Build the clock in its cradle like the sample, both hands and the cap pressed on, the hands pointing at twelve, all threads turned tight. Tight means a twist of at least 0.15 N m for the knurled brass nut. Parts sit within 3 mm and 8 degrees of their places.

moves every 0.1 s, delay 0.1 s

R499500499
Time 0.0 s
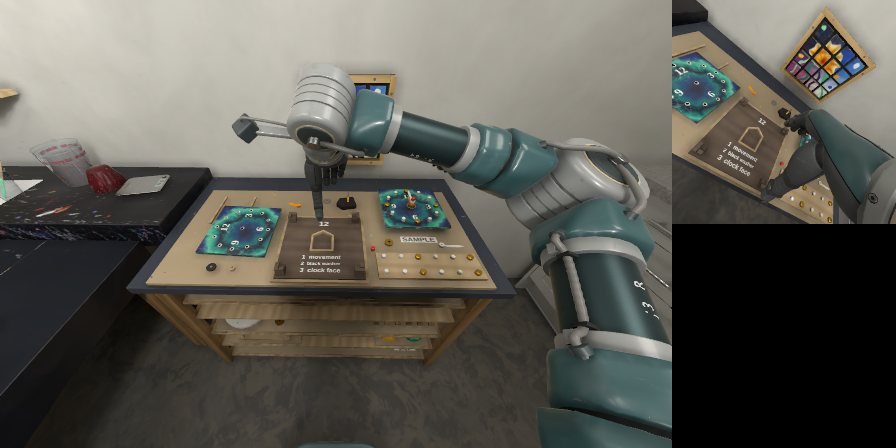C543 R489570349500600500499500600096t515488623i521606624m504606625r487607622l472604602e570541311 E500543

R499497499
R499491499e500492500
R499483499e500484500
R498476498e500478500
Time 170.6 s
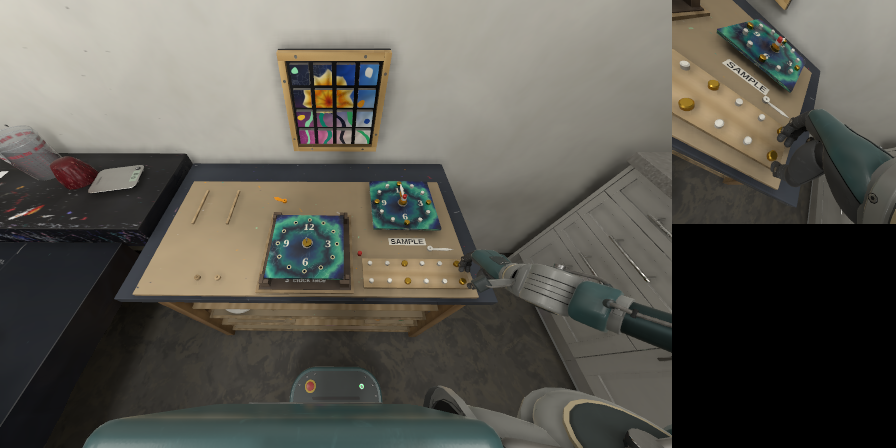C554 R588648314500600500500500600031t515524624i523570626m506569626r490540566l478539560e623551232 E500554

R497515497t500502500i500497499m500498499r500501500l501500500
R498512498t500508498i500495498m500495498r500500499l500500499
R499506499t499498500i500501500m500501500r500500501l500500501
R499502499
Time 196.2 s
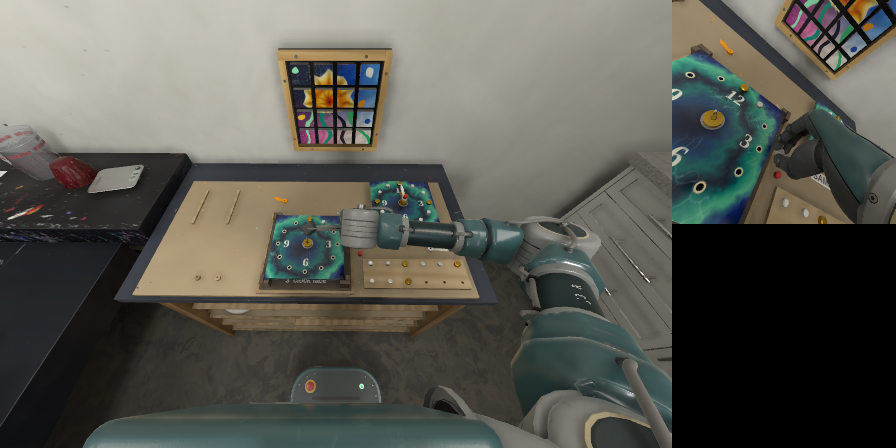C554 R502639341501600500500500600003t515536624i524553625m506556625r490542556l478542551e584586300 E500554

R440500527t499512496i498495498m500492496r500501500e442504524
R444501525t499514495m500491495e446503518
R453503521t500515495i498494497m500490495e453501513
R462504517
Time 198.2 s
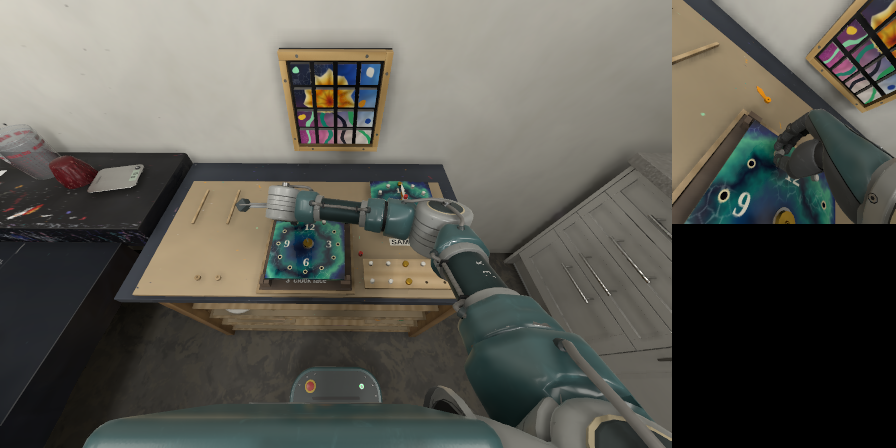C554 R465643359501600500500500600003t515536624i523554625m506556625r490543556l478542551e546590313 E500554

R499502499
hold
hold
hold
R499500499t499505498i500498499m500496498
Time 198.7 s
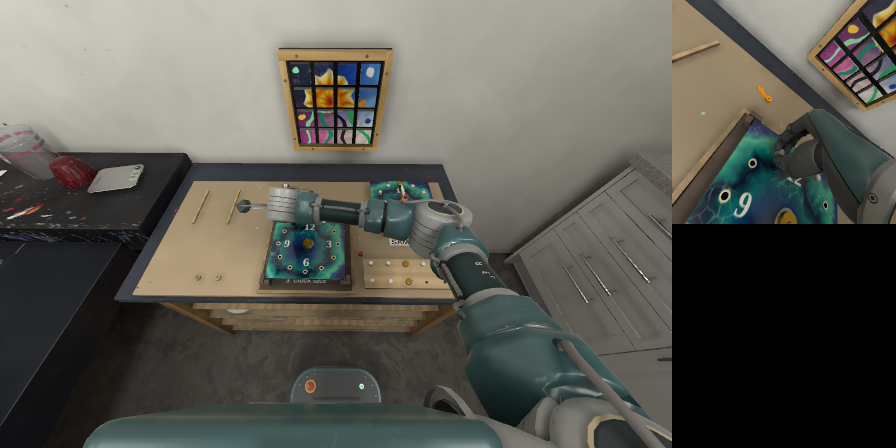C554 R465644359501600500500500600003t515536624i523554625m506556625r490543556l478542551e546590313 E500554

Rt501500500i500499500m500499500
R499501499t500499500i500501500m500501500
Rt500499500i500502500m500502500
Rt500498500i500503500m500502500
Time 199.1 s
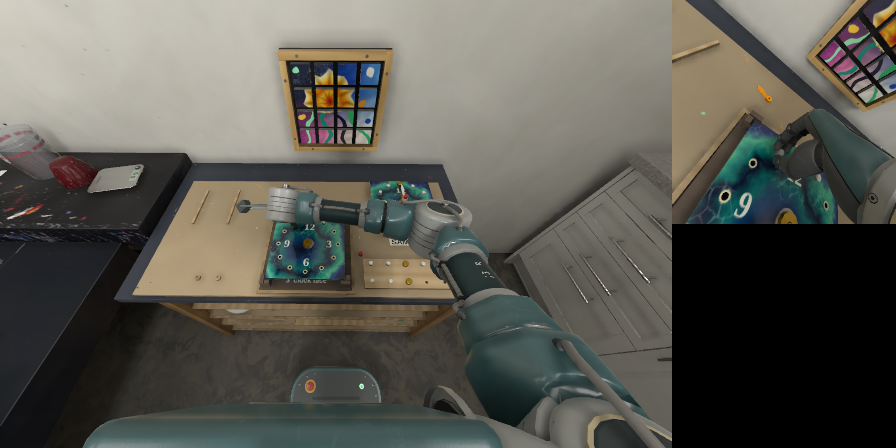C554 R465644359501600500500500600006t515535624i524555625m506557626r490543556l478542551e546590313 E500554

Rt500497500i500503500m500503500
Rt500491500i500511500m500509500r500498503l500499501
Rt500488500i500511500m500511500r500499503l501498505
R499496499t500488500m500507500r500498506l500499504
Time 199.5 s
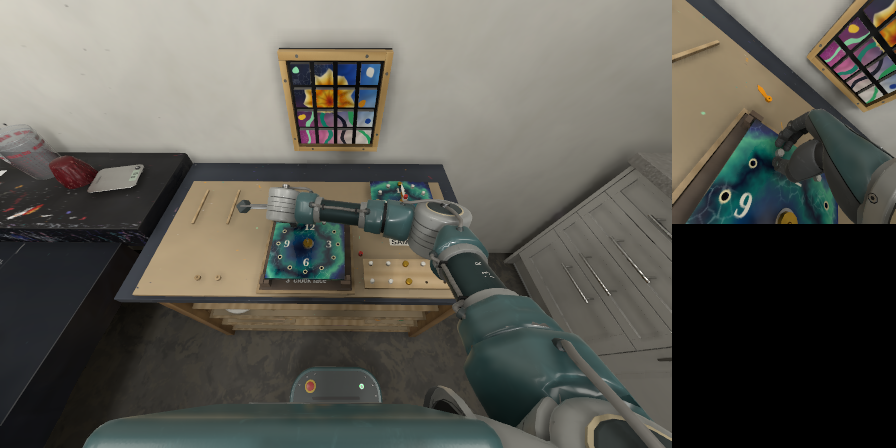C554 R465645359501600500500500600019t515529624i524562625m506564625r490542558l478541552e546590313 E500554

R499492499t499492500r500500504l500499502
R499488499t499500500r500500504l500500502
R501488498t500504500r500500502
R508490493r500500502
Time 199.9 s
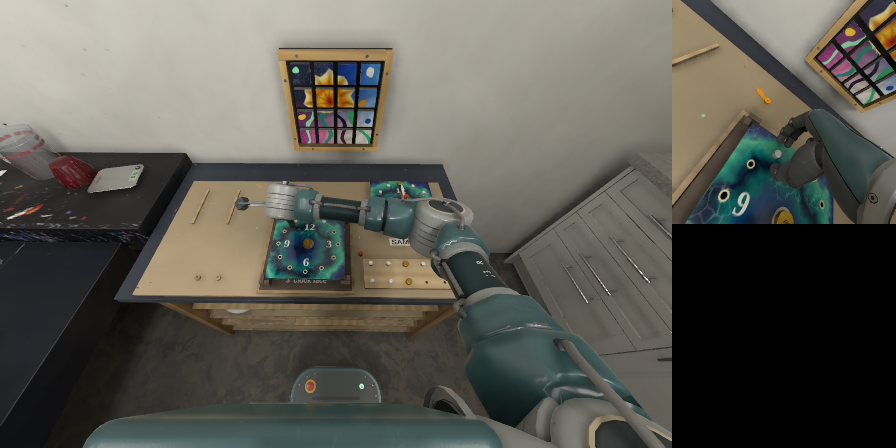C554 R465641358501600500500500600031t515522624i524568625m506569626r490541564l478540557e547589313 E500554

R518492488t500503500r500500502l500500502e521496499
R529493480e533496496
R538494474r500499501e541497492
R548499467499500500500r500499501l501500501e551500485
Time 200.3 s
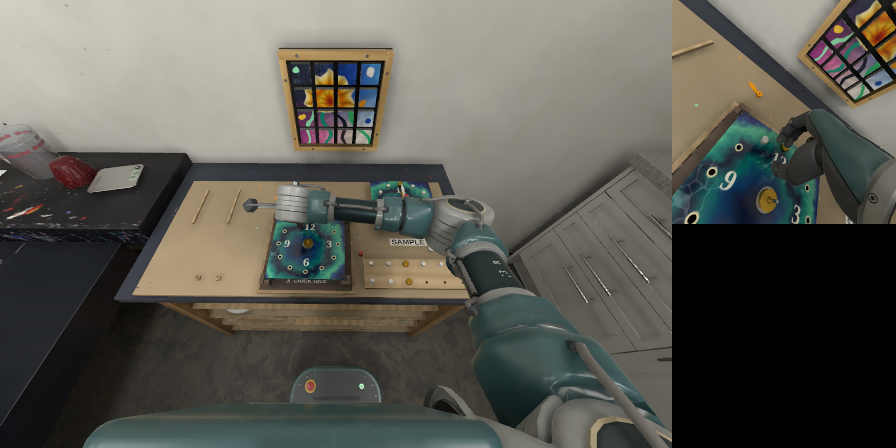C554 R476638352500600501500499600028t515525624i524568625m506569626r490541566l478540558e559588311 E500554

R555503463
R559507461
R559510460
R559511460e559494461
